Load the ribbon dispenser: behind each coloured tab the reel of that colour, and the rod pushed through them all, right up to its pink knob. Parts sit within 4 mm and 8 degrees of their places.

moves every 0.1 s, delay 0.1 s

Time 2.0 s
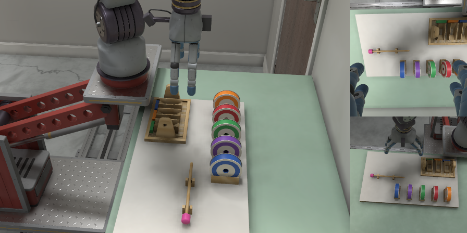C539 R506629454500600500510500600126t518426647i518574647m482574647r482426647e464539534

hold
B500504500
B500515500
B500531500
B500545500
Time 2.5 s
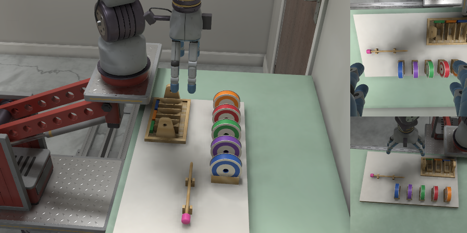C539 R506629458500600500510500600126t518426647i518574647m482574647r482426647e464539536

B500554500
B501559499
B501559499
B500555500
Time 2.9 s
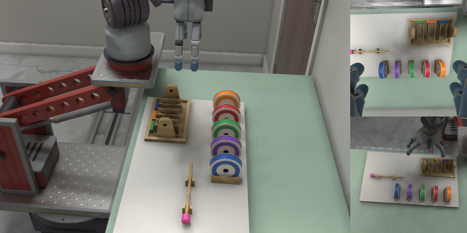C539 R509629481500600500510500599126t518426647i518574647m482574647r482426647e466539558

B500546500
B500534500
B500519500
hold
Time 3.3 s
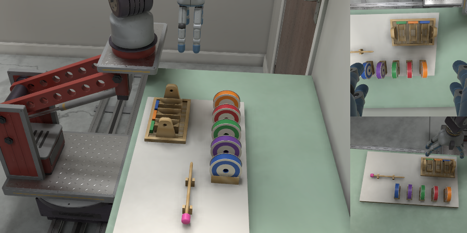C539 R510629499500600500510500599126t518426647i518574647m482574647r482426647e468539578

hold
hold
hold
hold
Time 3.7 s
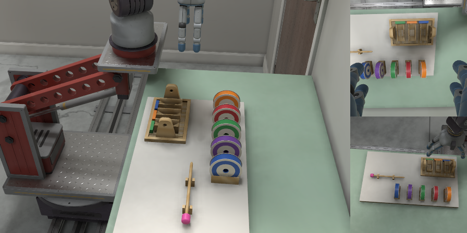C539 R510629499500600500510500599126t518426647i518574647m482574647r482426647e468539579

R503506492t500501500i500499500m500499500r500501500
R506514483t500505500i500495500m500495500r500505500
R511523472t500508500i500492500m500492500r500508500
R514528464t500510500i500491500m500491500r500509500
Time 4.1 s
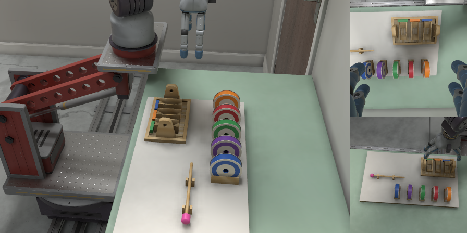C539 R512633494500600500510500599124t518430647i518570647m482570647r482430647e470539575

R515533459t500510500i500490500m500490500r500510500
R515533458t500508500i500490500m500490500r500510500
R516533458t500506500i500489500m500489500r500511500
R516533459t500505500i500489500m500489500r500511500
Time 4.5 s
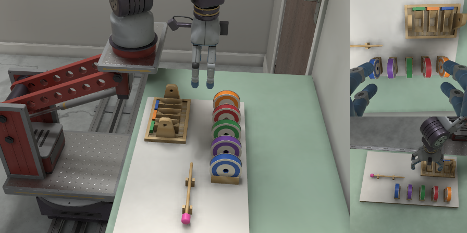C539 R519647477500600501510499599099t518442647i518557647m482557647r482443647e479545557

R516533459t500506500i500489500m500489500r500511500
R515533458t500507500i500489500m500489500r500511500
R515533458t500508500i500489500m500489500r500511500
R515534459t500508500i500489500m500489500r500511500
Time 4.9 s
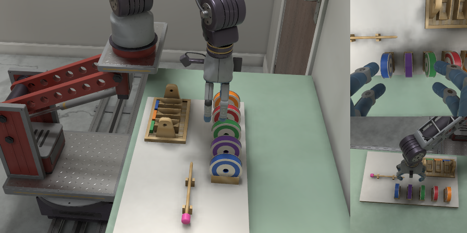C539 R526661459500600501510499599078t518450647i518544647m482544647r482456647e488557538

R514536463t500508500i500489500m500489500r500511500
R512537469t500508500i500489500m500489500r500511500
R507532480t500508500i500493500m500493500r500507500
R503525491t500509500i500494500m500494500r500506500
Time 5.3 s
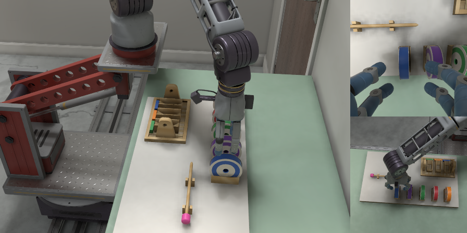C539 R532676445500600501510499599054t518460647i518531647m482531647r482469647e495571522

R501513498t500510500i500495500m500495500r500505500
Ri500498499m500498499r500502499
Rt500504499i500492498m500492498r500508498
Ri500499500m500499500r500501500
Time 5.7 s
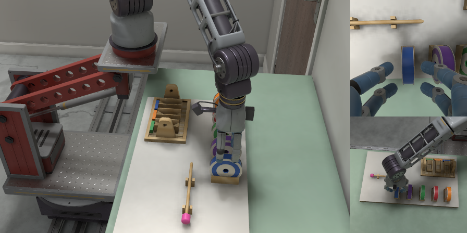C539 R532681443500600500510500599039t518471647i518526647m482526647r482474647e496575519

R500501500t500505500i500499501m500499501r500501501
R501507500t500508501i500497501m500497501r500503501
R501514500t500510500i500495500m500495500r500505500
R501517500500501500500t500505500i500494500m500494500r500506500
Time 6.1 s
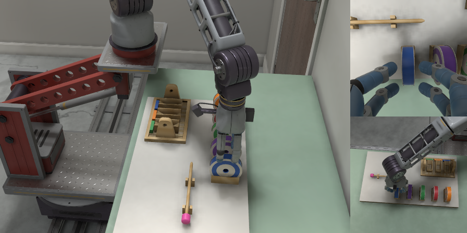C539 R533683443500600500510500599028t518478647i518522647m482522647r482478647e496576519

R500515500t500505500i500494500m500494500r500506500
R500510500t500504498i500495498m500495498r500505498
Rt500508497i500490496m500490496r500511496
Rt500511495i500484493m500484493r500516493
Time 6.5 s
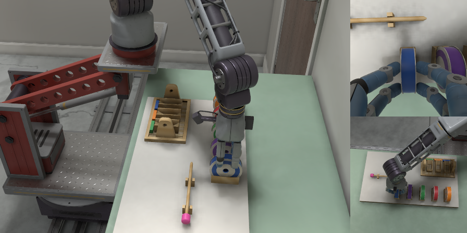C539 R533688443500600500511500599019t518483646i518517646m482517646r482483647e497578517

Rt500511496
R500499500
R497491500
R491482501
R478475503
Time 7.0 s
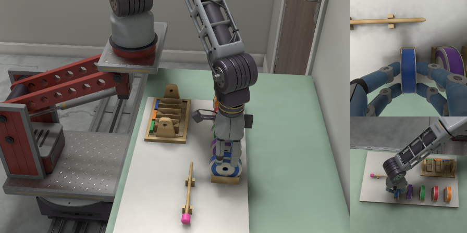C539 R532686443500600500511500599017t518484646i518516646m482516646r482484646e497578518

R468472507
R466474519
R472481533
R480490543
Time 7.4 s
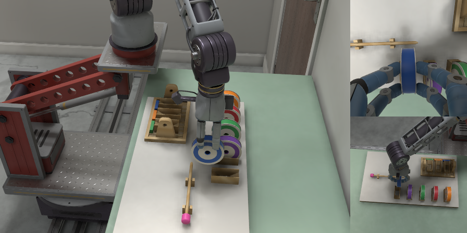C539 R519675449501600499511501599017t518484646i518516646m482516646r482484646e489568524

R487497549501500501500
R491501552
R491501552
R491501552
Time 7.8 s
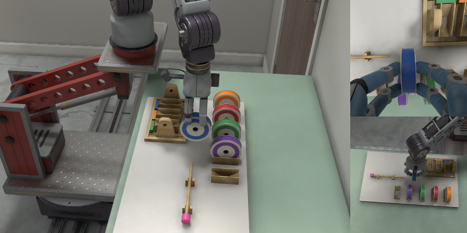C539 R513674470500600500511500599017t518484646i518516646m482516646r482484646e484556538

R491501552
R491501552
R491501552
R491501552
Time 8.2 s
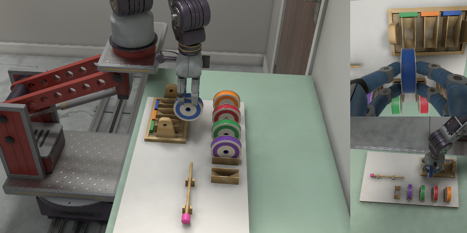C539 R509675492500600500511500599017t518484646i518516646m482516646r482484646e480547552

R490501551
R485503546
R480506540
R479507526
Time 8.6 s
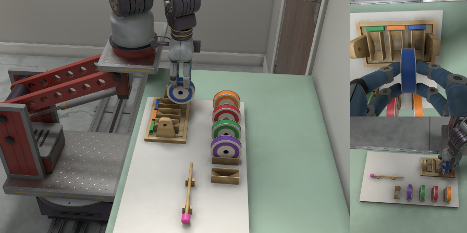C539 R503676513500600500511500599017t518484646i518516646m482516646r482484646e475542566

R482506512
R489504504
hold
hold
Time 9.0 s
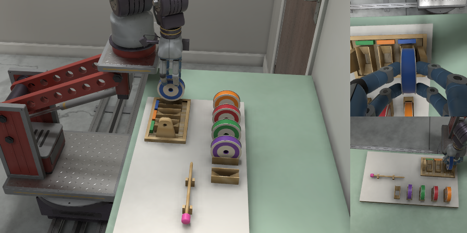C539 R497678518500600500511500599017t518484646i518516646m482516646r482484646e472540570

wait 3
R500500499
hold
R500500499
hold
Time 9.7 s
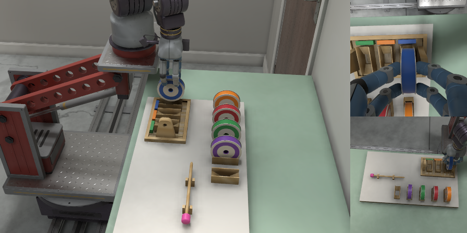C539 R497678518500600500511500599017t518484646i518516646m482516646r482484646e472541570

hold
R499507499
R498515498
R498518499
R499516500t500508497i500489496m500489496r500511496
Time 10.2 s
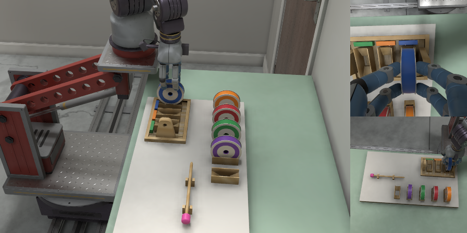C539 R496682517500600500511500599017t518484646i518516646m482516646r482484646e473541566

R500510500t500503499i500496499m500496499r500504499
R500504500t500499500i500501500m500501500r500499500
hold
Rt500499500r500499500
Rt500499500i500501500m500501500
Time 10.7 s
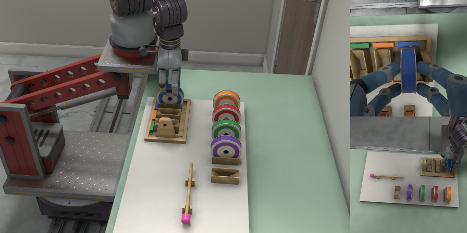C539 R496686517500600500511500599021t518482646i518518646m482518646r482482646e475543562

Rt500499500r500499500
R500499500
R500491500t500496500i500504500m500504500r500496500
R503484499t500495500i500505500m500505500r500495500
R516483498i500505500m500505500r500495500
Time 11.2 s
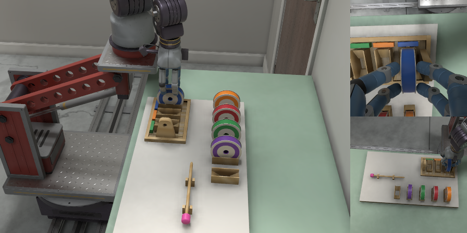C539 R496685517500600500511500599024t518480646i518520646m482520646r482480646e475542564

R531488496t500497500
R542495495
R547501494
R550503494
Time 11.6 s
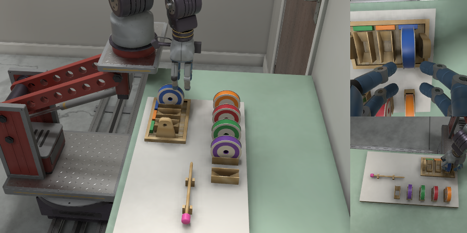C539 R508679516499600500511500599034t518475646i518525646m482525646r482476646e478542566

R550503494
R548503494
R544503495
R535503496
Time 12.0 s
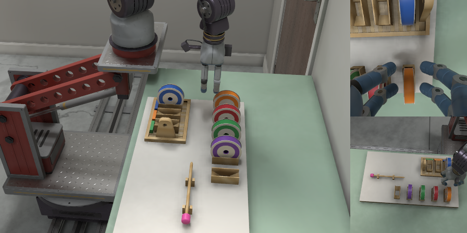C539 R529680514499600500511500599034t518475646i518525646m482525646r482475646e489546561

R523502497
R511501498
hold
hold
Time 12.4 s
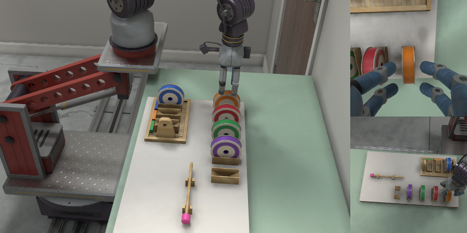C539 R540681513499600500511500599034t518475646i518525646m482525646r482475646e495549558

R500499500
R500501500t500501500i500499500m500499500r500501500
R500507500t500504500i500495500m500495500r500505500
R500514500t500508500i500492500m500492500r500508500
R500517500t500504500i500496500m500496500r500504500
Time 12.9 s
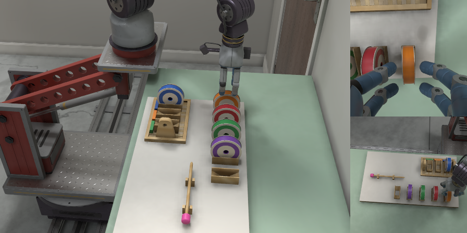C539 R540682513500600500511500599031t518476646i518523646m482523646r482477646e496549558

R500516501t500504500i500495500m500496500r500504500
R500509501t500501500i500498500m500499500r500501500
R500503500t500505499i500492498m500492498r500508498
Rt500509497i500487495m500487495r500514495
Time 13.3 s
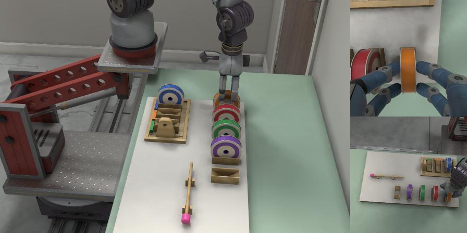C539 R540688513500600500511500599020t518482646i518518647m482518646r482482646e499552555

Rt500511496i500485494m500484494r500516494
R500499500
R497492500t500509496
R492482501
